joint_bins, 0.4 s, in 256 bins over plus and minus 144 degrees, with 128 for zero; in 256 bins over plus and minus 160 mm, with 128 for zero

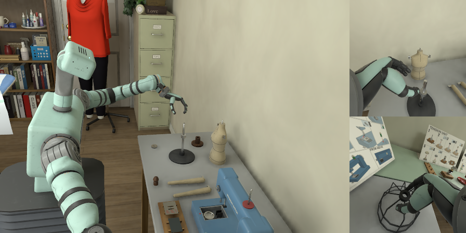R joints 34 75 -24 70 63 -95 152, 504 -687 69, 39 -17 -91, -39 -92 0, 27, tips 12 11 104, 13 64 105, 5 37 62. L joints 45 66 -12 105 95 -74 81, 577 254 241, 12 -66 -75, -98 -18 0, 44, tips 13 -11 104, 18 -67 106, 3 -68 106. Torso joints 207. Base. Camera 231 -1056 860, 22 88 -43, 98 -21 6

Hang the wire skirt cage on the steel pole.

128 128 128 128 128 128 128 56 128 132 128 128 124 128 128 128 128 128 128 128 128 128 128 128 140 128 128 128 128 128 128 128 128 128 128 128 128 128
